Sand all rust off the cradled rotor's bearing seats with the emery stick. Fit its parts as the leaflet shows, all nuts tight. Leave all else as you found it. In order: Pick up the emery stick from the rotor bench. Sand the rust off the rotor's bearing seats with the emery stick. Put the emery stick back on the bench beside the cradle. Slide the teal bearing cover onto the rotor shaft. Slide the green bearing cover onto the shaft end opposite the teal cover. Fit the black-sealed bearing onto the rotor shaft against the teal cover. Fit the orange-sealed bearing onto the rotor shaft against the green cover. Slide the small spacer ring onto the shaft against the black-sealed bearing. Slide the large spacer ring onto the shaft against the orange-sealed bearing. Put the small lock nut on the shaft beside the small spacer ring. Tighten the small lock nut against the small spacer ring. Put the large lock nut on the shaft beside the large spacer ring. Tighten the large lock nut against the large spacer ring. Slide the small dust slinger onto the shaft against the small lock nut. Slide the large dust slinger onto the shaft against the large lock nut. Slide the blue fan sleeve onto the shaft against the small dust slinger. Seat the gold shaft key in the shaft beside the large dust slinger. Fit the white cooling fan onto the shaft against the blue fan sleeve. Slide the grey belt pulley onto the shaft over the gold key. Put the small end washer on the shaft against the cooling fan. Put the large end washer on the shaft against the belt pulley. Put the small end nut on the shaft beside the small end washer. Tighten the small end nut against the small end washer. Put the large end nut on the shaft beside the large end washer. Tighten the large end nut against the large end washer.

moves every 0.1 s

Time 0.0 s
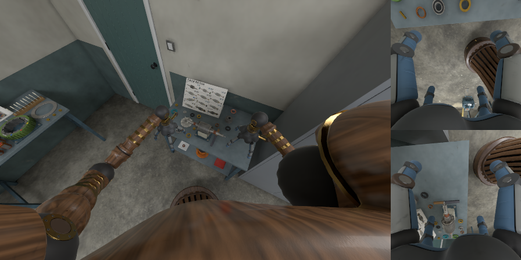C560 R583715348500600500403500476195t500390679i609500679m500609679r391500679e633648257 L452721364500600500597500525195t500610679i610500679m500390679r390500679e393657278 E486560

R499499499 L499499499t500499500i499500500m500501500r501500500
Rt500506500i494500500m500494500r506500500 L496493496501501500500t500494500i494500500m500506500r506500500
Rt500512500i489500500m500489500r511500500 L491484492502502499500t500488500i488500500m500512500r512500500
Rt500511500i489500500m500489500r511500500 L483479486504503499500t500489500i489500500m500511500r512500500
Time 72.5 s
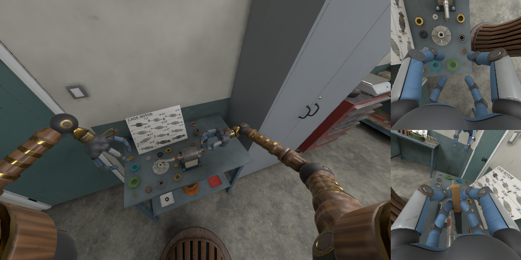C546 R511672383406521472484546587024t500477676i522502675m506521675r481499674e625634311 L400657345542591501581463454079t500549679i550500679m500450679r451500679e335609247 E500546

R491481512481500493500t503509495e493474528
R491471511481501492500t503509495e490481524
R490474513482501492500t503509495e485486523
R492495517482500493500t503509495e474492525
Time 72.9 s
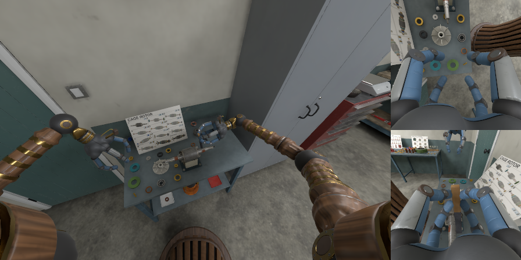C546 R507663389409523466491569572024t500477676i522502675m506521675r480499675e621626321 L400657344542591501581463454079t500549679i550500679m500450679r451500679e335609247 E500546

R496518521481500493500t503509495e461503525
R499531520481500493500t503509495e456508521
R499530516481501493500t503509495e455508521
R494511516481501493500t503509495
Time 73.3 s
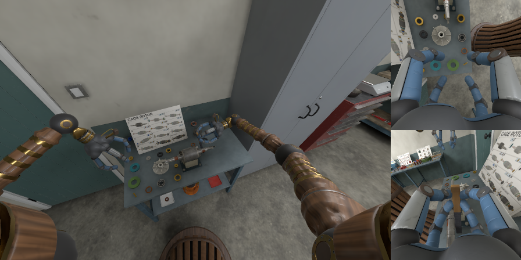C546 R506675397411522460499587550024t500477676i522502675m506521675r480499675e604628330 L400657344542591501581463454079t500549679i550500679m500450679r451500679e336609246 E500546

R489491516482500493500t503509495e459488524
R489478513489500495500t503509495e472490517
R492478507t503509495e488493508
R500494499t503509495e495498502
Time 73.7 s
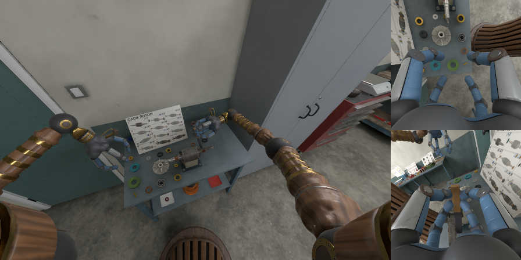C546 R502668402412521457503592539024t500477676i522502675m506521675r480499675e594624336 L400656344542591501581463454079t500549679i550500679m500450679r451500679e336609246 E500546

R507512494t503509495e495504498
R510523491t503509495e494509497
R509521492t503509495e493508498
R503503496t503509495e495501501
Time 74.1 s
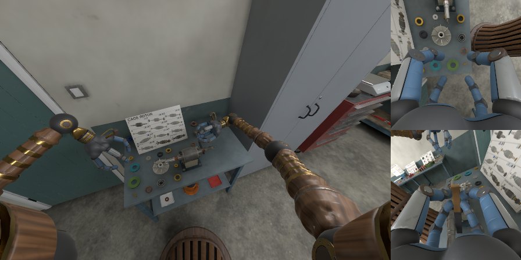C546 R504676400412521457503592539024t500477676i522502675m506521675r480499675e594627334 L400656344542591501581463454079t500549679i550500679m500450679r451500679e335609246 E500546

R496483502t503509495e497493505
R493473505t503509495e497488508
R493475506t503509495e494488509
R493488511t503509495e479488514
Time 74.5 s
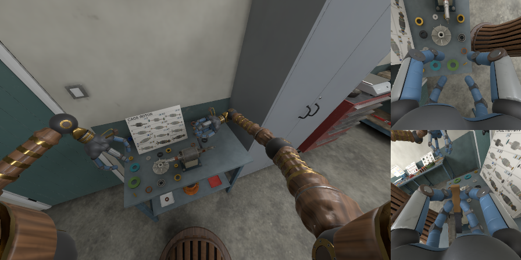C546 R501668403412521457503592539024t500477676i522502675m506521675r480499675e594624336 L400656344542591501581463454079t500549679i550500679m500450679r451500679e336609246 E500546

R493498516t503509495e463487518
R491490515t503509496r510513494e468486516
R490477511t503509495i485485491e482485512
R494481505t503509495r511514493e491489507
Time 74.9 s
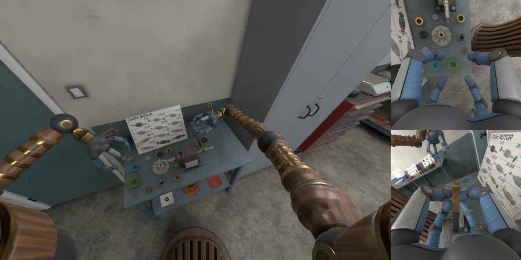C546 R497662409412521457504592538024t500477676i521503675m504521675r479498675e585619342 L400657344542591501581463454079t500549679i550500679m500450679r451500679e336609246 E500546

R499492500t503509495
Rt503509495
Rt503509495
R501498496t503509495
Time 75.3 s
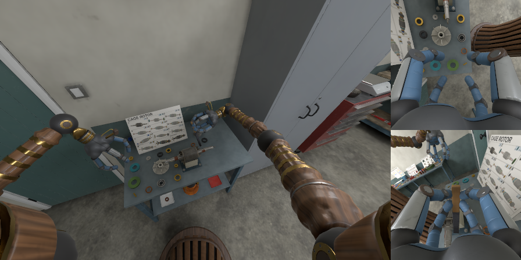C546 R497661410412521457504592538024t500477676i521503675m504521675r479498675e584618342 L400657344542591501581463454079t500549679i550500679m500450679r451500679e336609246 E500546

R505495487503500502500t503509495
R510491477506499503500t503509495i485485492
R513488470508499503500t503509495
R514486465509498504500t503509495e541512476
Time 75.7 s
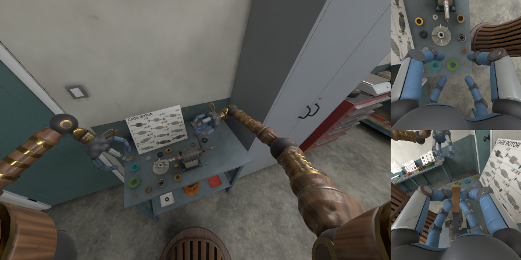C546 R500658400412522458500588547024t500477676i521503675m503521675r479498675e599623335 L400657344542591501581463454079t500549679i550500679m500450679r451500679e336609246 E500546

R516485462510498504500t503509495e541511474
R516485460511497505500t503509495r512514493e537512472
R516489463510497505500t503509495
R514508475506498503500t503509495
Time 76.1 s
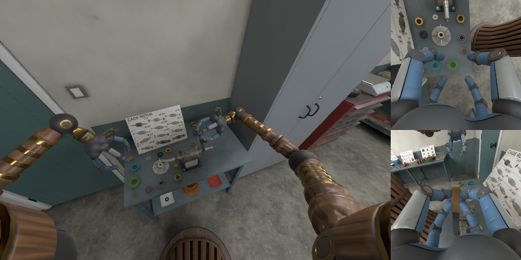C546 R506653386412523459494581558024t500477676i521503675m503521675r479498675e616628323 L400656344542591501581463454079t500549679i550500679m500450679r451500679e335609246 E500546

R510524490t503509495
R501525508t503509495
R495519519t503509495
R497517514t503509495e481495516
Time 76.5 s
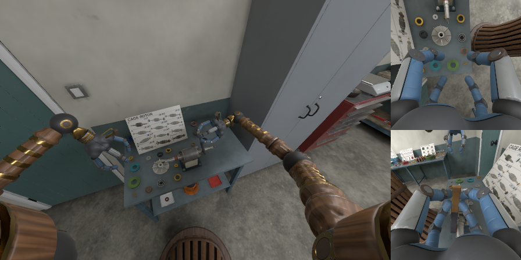C546 R507663389412522458492580559023t500477676i520504675m501520675r478496676e612632323 L400657345542591501581463454079t500549679i550500679m500450679r451500679e335609247 E500546

R502520504t503509495i487485492r513516492
R507522496t503509495m488488492
R508519494t502509495r515517491
R502501499t502509495m489488492
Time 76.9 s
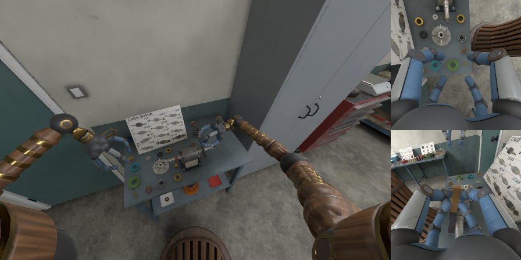C546 R509672388412522458492580559023t500477676i519504675m500520675r478495676e609634323 L400656344542591501581463454079t500549679i550500679m500450679r451500679e335609247 E500546

R495482504t502509495
R492474506t502509495e500487510
R494478504t502509495m490488493e500488509
R501497499t502509495
